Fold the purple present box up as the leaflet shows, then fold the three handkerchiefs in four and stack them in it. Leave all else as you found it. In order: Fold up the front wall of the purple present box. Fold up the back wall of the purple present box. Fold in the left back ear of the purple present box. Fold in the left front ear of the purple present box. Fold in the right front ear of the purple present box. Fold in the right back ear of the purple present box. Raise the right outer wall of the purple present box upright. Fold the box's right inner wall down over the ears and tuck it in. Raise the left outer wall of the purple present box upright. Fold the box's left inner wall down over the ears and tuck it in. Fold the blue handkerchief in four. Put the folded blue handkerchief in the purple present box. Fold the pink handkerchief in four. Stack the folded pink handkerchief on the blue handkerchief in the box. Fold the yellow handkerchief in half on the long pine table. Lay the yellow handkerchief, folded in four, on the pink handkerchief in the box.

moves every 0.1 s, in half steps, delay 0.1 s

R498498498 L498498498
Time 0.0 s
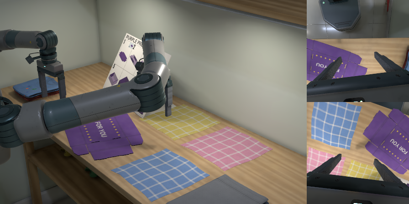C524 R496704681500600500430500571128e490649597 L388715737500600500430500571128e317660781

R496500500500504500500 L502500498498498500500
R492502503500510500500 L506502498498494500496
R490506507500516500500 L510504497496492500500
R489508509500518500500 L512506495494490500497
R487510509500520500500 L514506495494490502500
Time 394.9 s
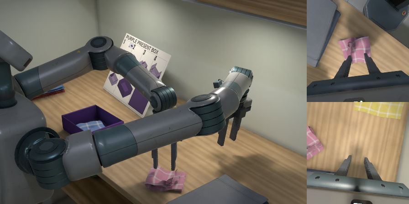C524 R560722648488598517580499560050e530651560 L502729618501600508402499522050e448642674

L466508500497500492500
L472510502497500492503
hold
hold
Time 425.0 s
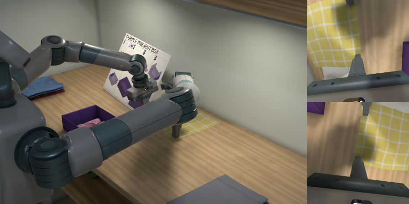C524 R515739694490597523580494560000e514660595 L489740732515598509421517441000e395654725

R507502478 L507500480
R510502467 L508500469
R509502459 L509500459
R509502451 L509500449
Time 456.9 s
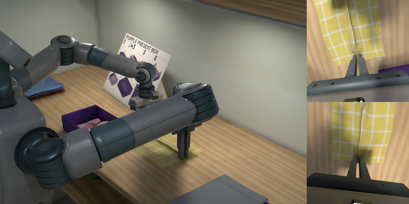C524 R521740652497600504584500554009e526646568 L489740697503600495416500446009e407653720

R498500498502500500505 L500500498500500500507
hold
hold
R500502498500500500500 L498500498500500500497
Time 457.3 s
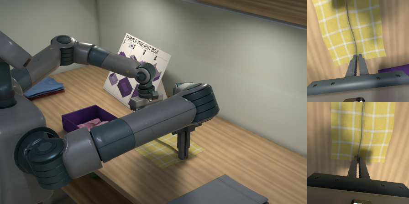C524 R521740652497600504584500554007e526646568 L489740696503600495416500446009e407653720

hold
L498500500500500500506
hold
hold
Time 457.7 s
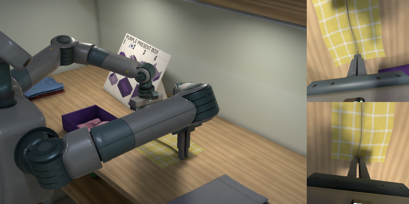C524 R521740652497600504584500554007e526646568 L489740696503600495416500446006e407653720

R500500498500500500497 L500500498500500500495
hold
R500500500500500500497
hold
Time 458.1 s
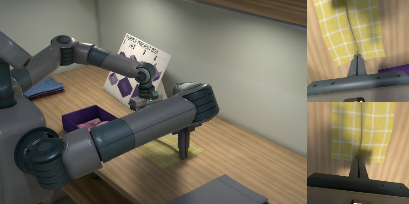C524 R521740652497600504584500554002e526646568 L489740696503600495416500446002e407653720

hold
R498500498
hold
hold
hold
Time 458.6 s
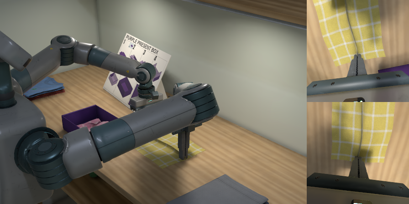C524 R521740652497600504584500554002e526646568 L489740696502600495416499446002e407653720

R500494500 L500494500
R500484500 L500484500
R502468500 L500466500500498498500
R502448500502498502500 L502448498
R504430500502496502500 L504428498498496498500
R506416502504496502500 L506416500498496498500
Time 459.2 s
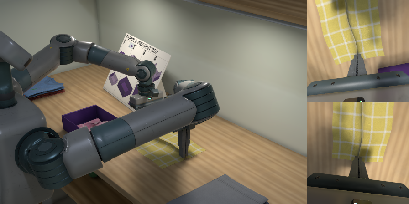C524 R521737652497600504584500554002e526645567 L489737697503600495416500445002e406651720

R510406501502496502500 L508406501498496498500
R512402503502496502500 L508402501498496498500
R512404503502496502500 L510404501498496498500e503456486
R512410503502496502500 L510410501498496498500
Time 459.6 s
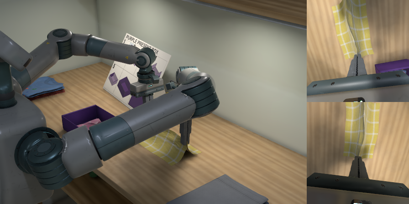C524 R523723653496600506583500556002e525639565 L491723697504600494418500443002e405645719

R510424503502494500500e488468501 L508424501498496500500
R510438501 L506438502498496500500
R506460500500494500500 L504460500500496500500
R502480498 L500478496500496500500
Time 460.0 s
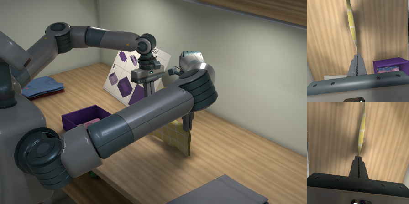C524 R525710654495600507581500559002e524633564 L492710697505600493419499442002e405639717

R495500492 L493500490
R487514485 L487516485500498500500
R474528474 L474530476
R462538465 L462538467
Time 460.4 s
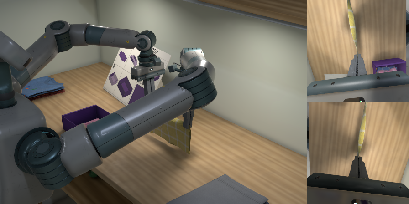C524 R525709653495600507580500560002e523633563 L492709697505600493420499440002e405638717

R447544455504498498500 L447544455502500496500
R436548446506500494500 L434546446504500494500
R426552439507500489500 L426552439507500489500
R419556435509500487500 L421556433509500487500e453506521
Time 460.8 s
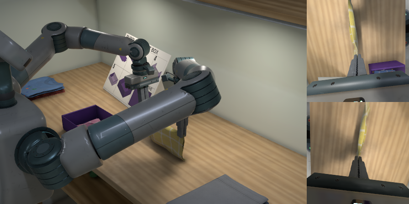C524 R518716647496600508580498560002e526633557 L485715691506600494420502440002e399640720

R417562433511500485500e507494459 L419562433511500485500e457506519
R419566433513500483500e506496468 L419566433513500483500
R423566435515498483500e503498480 L423566435513500481500
R428562439515498483500 L428564437513500481500
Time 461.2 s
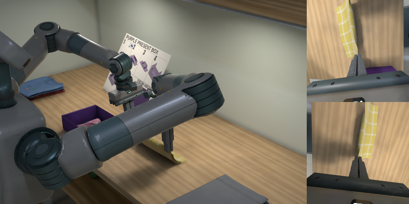C524 R506725637505599514580488559002e527632550 L473725681514599500421512440002e392640723

R432556442513498483500 L434554442511500481500
R438546448513500485500 L440546448511500483500
R449536457511500487500 L451534455509500485500
R462524465509500489500 L462524465507500487500
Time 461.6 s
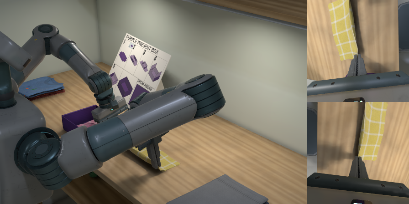C524 R495735628514597521577475559002e527633549 L462735672525597507423524442002e390643725

R474514474 L474514474
R485508483 L485508483
R493502490500500498500 L493502490502500500500
hold
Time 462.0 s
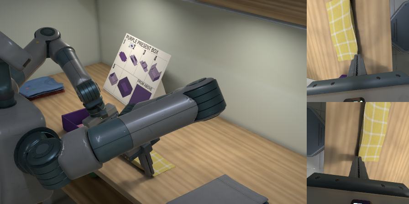C524 R490738623519595525576470558002e528635550 L457738667530595510424530442002e391646725

hold
R498498498
L498498498
hold
R498498498500500500510 L498498496500500500510
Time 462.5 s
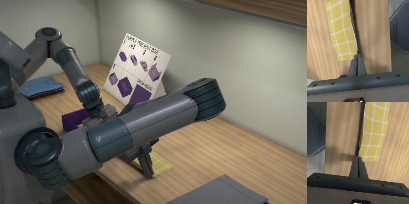C524 R490738623519595525576470558002e528636550 L457738667529595511424530443002e392646725

R496500496498500504505 L496500496498500502505
R491500493495500508500e500496494 L492500495495500508496e500492498
R489500491489502517497e499494492 L489500491489500515500
R487500489485500521516e499492490 L487498489485500521513
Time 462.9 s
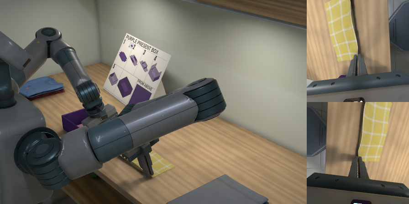C524 R489738622518595524576471558004e528635550 L456738666528595510424529442007e392646725

R485498487482500527500 L485498487482500525500
R483496487478500530512 L483496487478500530512
R483494489478500530500 L485494487476500530500
R485492491480500527510 L487492489478500528510
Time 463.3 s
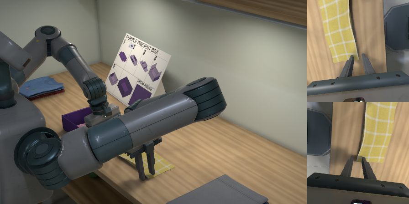C524 R487739621505599515579487560032e528634548 L454738665516599501421513440032e392644725

R487492493484500523500 L489492491482500523500
R492492495487500517504 L494492494487500517504
R494494496493500511500 L496494496
hold
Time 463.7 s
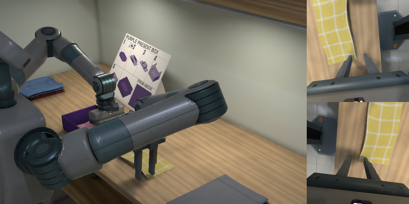C524 R486738619491600505580504560046e529636548 L453737663502600490420496440046e392646725

hold
hold
hold
R500492498 L498492498
R500486498500502500500 L498484498502502500500
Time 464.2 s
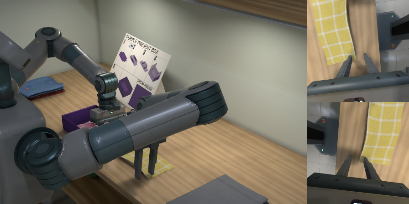C524 R485737619489599503580507560046e529637548 L452737663500599489420493440046e392646725

R500480498500508500500 L498478498502508500500
R498478498498516500500 L500474498504516498500
R498476498496522498500 L500474498504522498500e504480494
R498476500496524498500 L500476498506526498500
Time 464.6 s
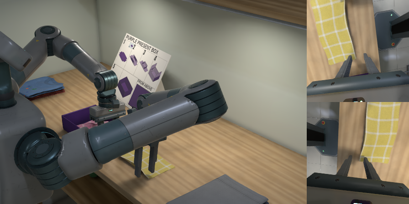C524 R485735619489599503583507556046e529636547 L452734663500600490417495444046e392644725

R500478500496528498500 L498478498506528498500
R502482502496530498503e491480509 L498482498506530498500
R507488508494532498500e491482515 L498486500506532498500
R511494513494534498500e491486519 L500492500508534497503
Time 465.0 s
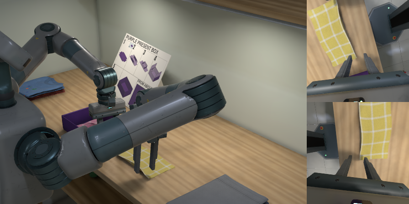C524 R486731620491600502590507542049e527632548 L452731663500600493410497457046e392641723

R515498519494536498500 L498496500508536497500
R520498523494538498500 L500498498510540497504
R524498524494542498500 L498498498510542497500
R524498526494544498500 L498498498510544497500
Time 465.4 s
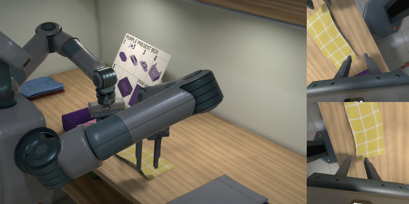C524 R488731623492600501597508523049e526630551 L452730663501600498403500476050e394640723

R526498530494546498503 L498500498510546497500
R528498536494548498500 L500500498510548497500e512494495
R531498540492548499500 L500500498510550497503
R531498542492548499500 L500498498510550495504
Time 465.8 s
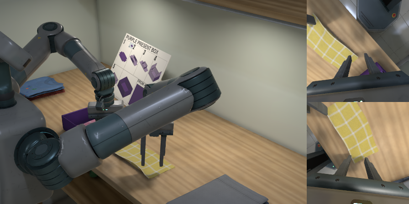C524 R493731628492600499600508498052e525630555 L452731663502600503400502501053e396640722

R529498544492548497500 L498498498512550495500
R527498546494548496503e483498549 L498498498510548495500
R525498548494546496500e481498551 L500498496510546497500
R521498549494546498500 L503498492510544497500
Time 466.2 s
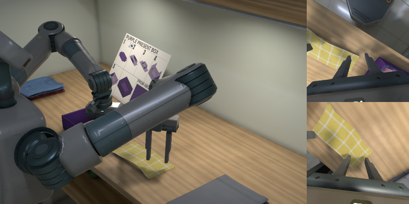C524 R498731635492600496596506471055e523629561 L452731663506600507404504529054e397639721

R517498549494544498500 L509498487510542497503
R511498549494540498500 L513498481510542497500
R503498548494538498500 L516498477508538497500
R497498546496534498503 L520498471508536497500e535492482
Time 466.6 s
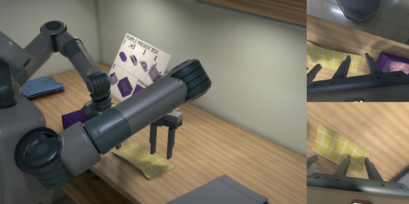C524 R500731643492599494586504450055e520629569 L454731661509599511414503550057e399638720

R489498541496532498500 L526498466506532496500e539494477
R487498539496530498500 L531498462506532498500e546490471
R482500535496528498500 L539500459506528498500e550498471
R480502533496526498500 L545500461506526498500e554502468
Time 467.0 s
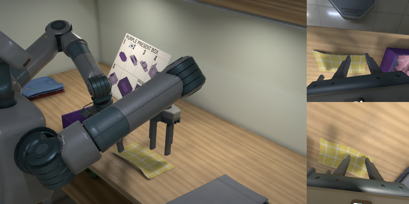C524 R499731650491599493576502435058e517629577 L458731656513598512424502565057e405637716

R478504530498522498500 L550504463506522498500e554504468
R476504526498518498500 L552506464504518498500
R478506524 L552510468502512498500
R479508519 L550510473
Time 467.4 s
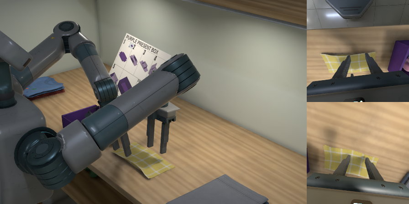C524 R496732655491599492567500426058e513630583 L466731651515598513433500574057e414637711

R481510519500502500500 L545510479
R483510515 L541510483
R483510513 L533510486
R485508511 L527510488
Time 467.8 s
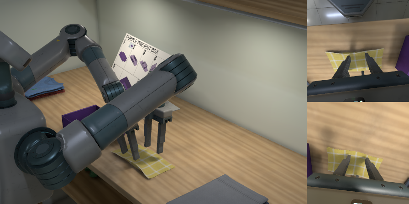C524 R493734658491599492566500425058e511631587 L473733647516598513434501575057e420639707

R489504509 L517506491
hold
hold
R498498498
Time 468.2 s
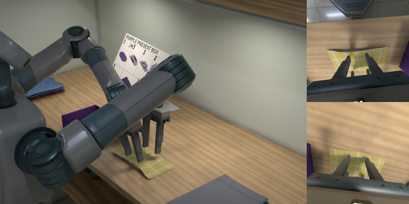C524 R492735660491599492566500425058e510632589 L476735646516598513434501575057e423640705

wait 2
R498510498 L500510502
R498522500500500502500 L500522504502500502500
R498532500 L500530504
R498530500 L500530500
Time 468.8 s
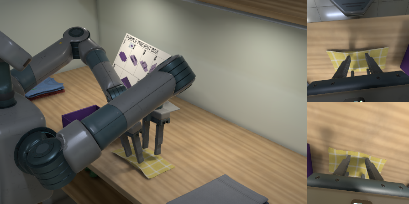C524 R491737659491599492566500425058e511633589 L477736647516598513434500575057e423641705

R498522498 L500522498
hold
R498502498
hold
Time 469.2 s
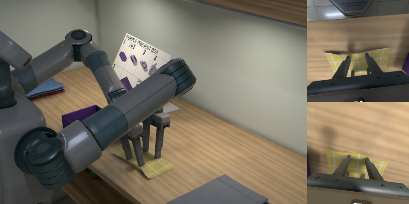C524 R491740660490599492566500425058e511635590 L477739647515598514434500575057e425644705

R500502498500500500492 L498502498500500500492
hold
hold
hold
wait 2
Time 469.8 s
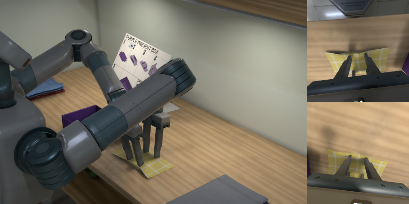C524 R491740660490599492566500425050e511635590 L477740647515598514434500575049e425644705

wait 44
R498502498500500500492 L498502500500500500492
hold
hold
R498502498498500500497
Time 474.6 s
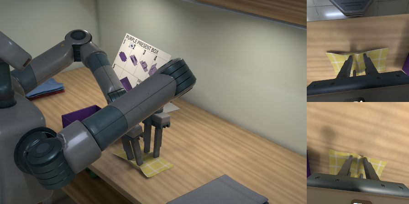C524 R491740660490599492566500425042e511635590 L477740647516598514434500575042e425644705

hold
hold
R500502498500500500500
hold
R500502498500500500494 L498502500500500500491
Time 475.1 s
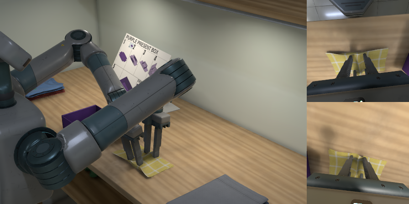C524 R491740660490599491566500425039e511635590 L477740647516598514434500575042e425644705

hold
hold
hold
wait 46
R498502498500500500492 L498502498500500500492
